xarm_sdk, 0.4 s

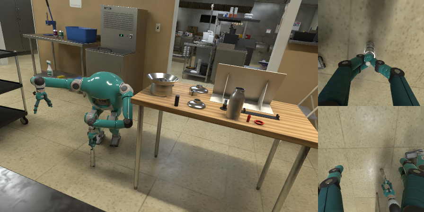R 495 -380 577, 0 -1 -100, -97 26 0, 126, tips 0 -75 146, 12 74 147, -12 74 147. L 463 6 246, 1 -1 -100, 99 -14 1, 0, tips 0 6 145, 12 -4 144, -12 -13 147. Base. Camera 1926 582 1336, -92 -1 -40, -6 99 10
right.set_servo_cartesian([495.4, -380.3, 577.5, -179.8, -0.4, -104.9])
right.set_gripper_position(850)
right.move_thumb(0.0, -74.9, 145.6)
right.move_index(11.5, 73.7, 146.7)
right.move_middle(-11.5, 73.7, 146.7)
left.set_servo_cartesian([463.0, 5.5, 246.5, 179.4, 0.3, 82.0])
left.set_gripper_position(0)
left.move_thumb(0.0, 6.2, 145.1)
left.move_index(11.5, -3.8, 144.5)
left.move_middle(-11.5, -13.5, 147.5)
base.move(0.0, 0.0, 0.0)

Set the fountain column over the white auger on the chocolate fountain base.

right.move_index(11.5, 73.6, 146.8)
right.move_middle(-11.5, 73.6, 146.8)
left.set_servo_cartesian([463.6, 6.2, 280.5, 179.4, 0.2, 82.0])
left.move_thumb(0.0, -1.4, 141.6)
left.move_index(11.5, -2.1, 143.6)
left.move_middle(-11.5, -2.5, 143.3)
base.move(-0.1, 0.1, 0.0)
